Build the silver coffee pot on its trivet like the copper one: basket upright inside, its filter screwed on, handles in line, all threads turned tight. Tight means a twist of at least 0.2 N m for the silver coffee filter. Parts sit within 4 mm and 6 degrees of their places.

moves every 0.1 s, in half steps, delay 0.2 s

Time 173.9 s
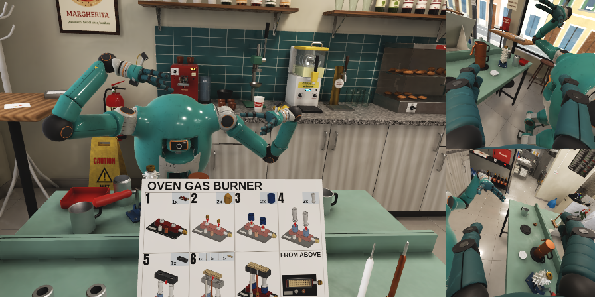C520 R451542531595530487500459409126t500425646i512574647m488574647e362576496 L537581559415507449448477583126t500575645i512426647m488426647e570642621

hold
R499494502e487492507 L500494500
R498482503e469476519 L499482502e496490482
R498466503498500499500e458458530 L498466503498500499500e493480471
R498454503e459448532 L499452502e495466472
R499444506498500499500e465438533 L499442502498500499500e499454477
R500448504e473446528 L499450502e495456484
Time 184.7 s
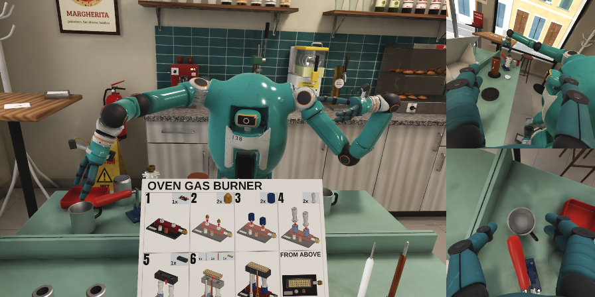C520 R402607447460589479454500589080t500451646i512548647m488548647e421562533 L600553515401507486485477596126t500575645i512426647m488426647e645615555

R497550498e499516502
R492556498e502518501
R490554497
R493544496
R497536498t500505500i500497500m500497500
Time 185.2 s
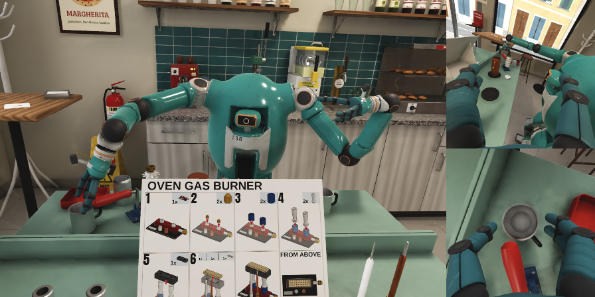C520 R401620447460589480454500589080t500451646i512548647m488548647e421567534 L600553515401507486485477596126t500575645i512426647m488426647e645615555

R498522499t500513500i500489500m500489500
R498512499i500489500m500489500
Rt500509500i500488500m500488500
Rt500497500
Rt500506499i500496499m500496499
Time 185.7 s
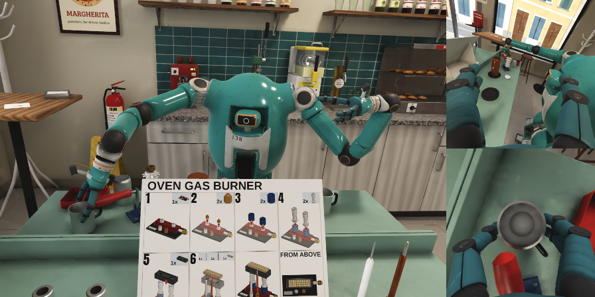C520 R400627446460589480454500589062t500461646i512540647m488540647e423571533 L600553515401507486485477596126t500575645i512426647m488426647e645615555

Rt500515497i500493498m500493498
Rt500522495i500490498m500491498
R498500499t500519496m500489498
R494496499t500519496i500485498m500485498
R489494499
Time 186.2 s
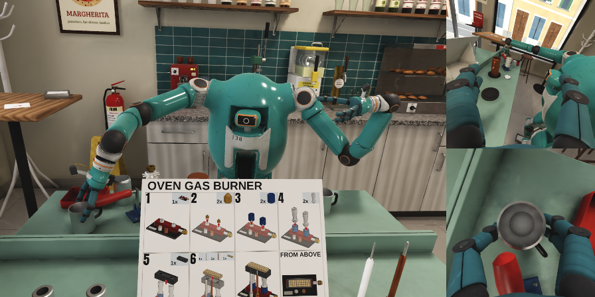C520 R400627446460589479454500589059t500463645i512539646m488539646e423571533 L600553515401507486485477596126t500575645i512426647m488426647e645615555

R486488497
R486474497
R489456499
R493430501
R497408501
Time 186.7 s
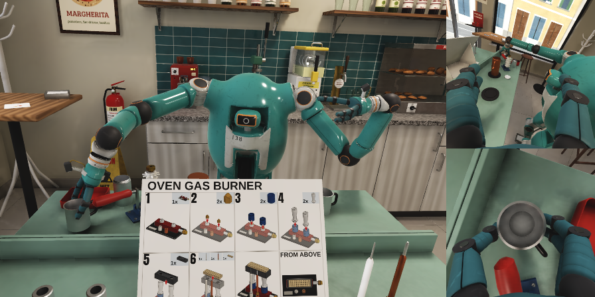C520 R397623446460589480454500589059t500463645i512539646m488538646e423569532 L600553515401507486485477596126t500575645i512426647m488426647e645615555

R501398507
R502400517e484450512
R502404529e476452523
R504408541
R505426544
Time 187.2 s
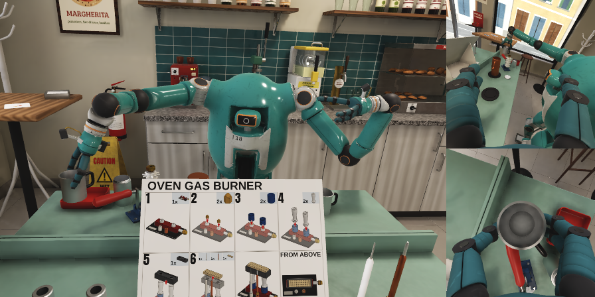C520 R396597448460589479454500589059t500463645i512539646m488538646e421558533 L600553515401507486485477596126t500575645i512426647m488426647e645615555

R504444539
R502472522500500500500
R501490507
hold
hold
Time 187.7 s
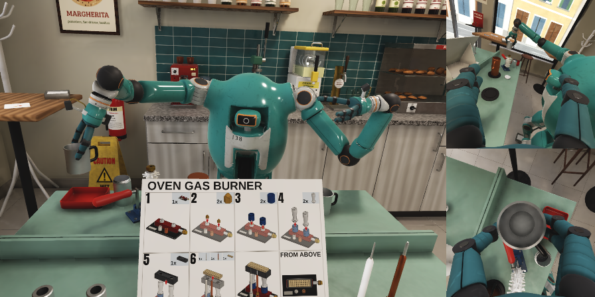C520 R397582457459589479454500589059t500463645i512539646m488538646e414551541 L600553515401507486485477596126t500575645i512426647m488426647e645615555

R500500500 B499499500
B494495497
B485487491
B475479486
B469474483
B467473482
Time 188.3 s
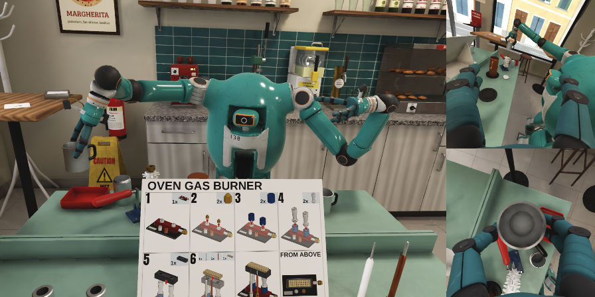C520 R392582463459589480456499590059t500463645i512539646m488538646e411551545 L596554517401506488486476596126t500575645i512426647m488426647e642615557

B470475483
B477481487
B486489493
hold
hold
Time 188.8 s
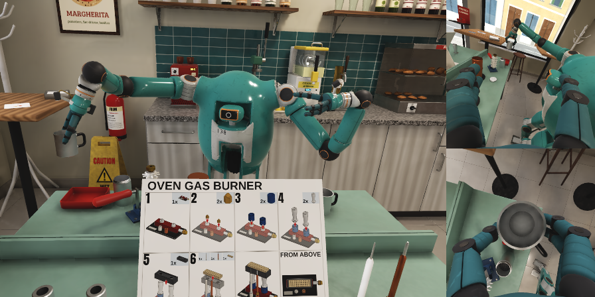C520 R372582490458589482461500592059t500463645i512539646m488538646e396551570 L579553532400507493492477597126t500575645i512426647m488426647e628615568

hold
hold
hold
hold
hold
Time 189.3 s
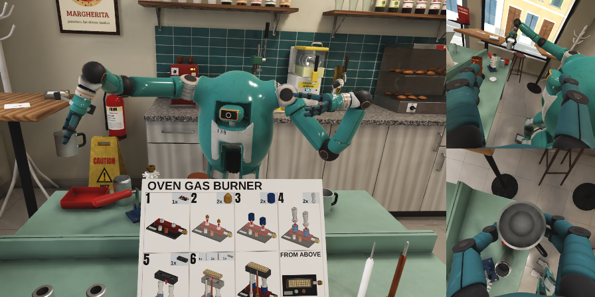C520 R373582489458589482461500592059t500463645i512539646m488538646e396551572 L579553531400507493492477597126t500575645i512426647m488426647e627615569

hold
R514496499500496500500
R532492495500490500500
R560488490500484500500
R586484486500476500500
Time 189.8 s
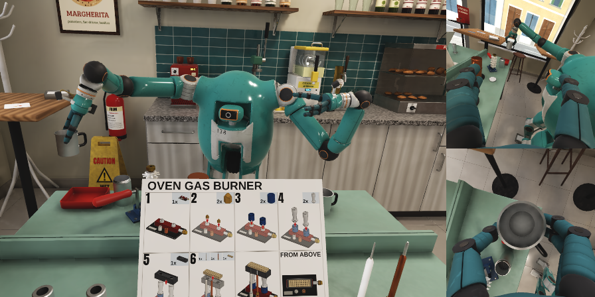C520 R375582489458589481459500591059t500463645i512539646m488538646e396551572 L579553532400507493492477597126t500575645i512426647m488426647e627615569

R598480484502472501500
R603478484503470499500
R603478484501470498500e520490477
R603480484501472498500e523488476
R604480482500472500500e528492470
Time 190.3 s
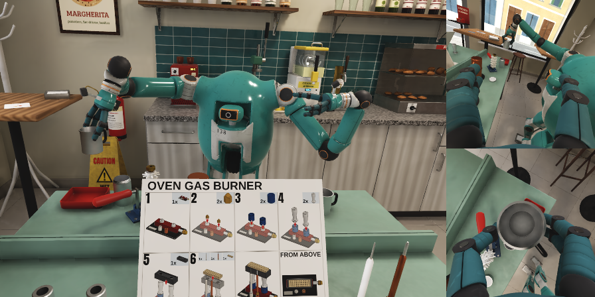C520 R399577485464589473438499579059t500463645i512539646m488538646e398551568 L579553532400507493492477597126t500575645i512426647m488426647e627615569

R604480482500470500500e534492468
R603480484503470499500
R602480486501470498500
R601488487501472498500
R600492489500472500500
